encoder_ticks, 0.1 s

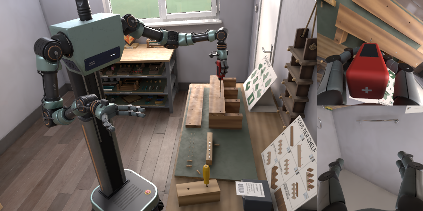R joints -5 14 128 0 -32 -82, 589 -267 1310, 100 2 1, -2 99 -11, 126, tips 0 -72 145, 12 71 147, -12 71 147. L joints 23 57 68 53 -99 -53, 462 623 1128, 1 -3 -100, -82 57 -3, 35, tips 0 25 144, 12 -27 146, -12 -27 146. Torso joints 932. Base. Camera 1183 -707 1784, -60 61 -51, 75 66 -10
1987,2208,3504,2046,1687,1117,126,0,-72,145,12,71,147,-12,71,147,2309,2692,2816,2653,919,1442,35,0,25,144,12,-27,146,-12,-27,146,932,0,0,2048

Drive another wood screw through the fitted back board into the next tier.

1986,2210,3505,2045,1688,1119,126,0,-73,145,12,71,147,-12,71,147,2310,2688,2809,2650,923,1437,20,0,-8,129,12,1,136,-12,1,136,932,0,0,2048
